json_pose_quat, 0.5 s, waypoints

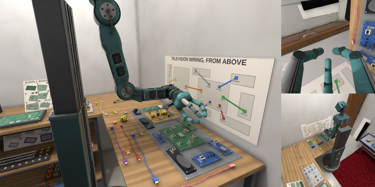R 454 -200 1012, 30 -86 -41, 57 50 -65, 27, tips 0 -22 152, 19 11 152, -19 11 152. Base. Camera 99 -704 1294, 19 94 -28, 98 -22 -5
{"arm": {"position": [0.454, -0.200, 1.012], "rotation": [0.290, 0.188, 0.817, -0.462], "gripper": 0.027, "thumb": [0.000, -0.022, 0.152], "index": [0.019, 0.011, 0.152], "middle": [-0.019, 0.011, 0.152]}, "base": [0.000, 0.000, 0.000]}

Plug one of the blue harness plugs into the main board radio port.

{"arm": {"position": [0.437, -0.178, 1.023], "rotation": [0.299, 0.188, 0.810, -0.468], "thumb": [0.000, -0.022, 0.153]}, "base": [0.002, 0.000, 0.000]}
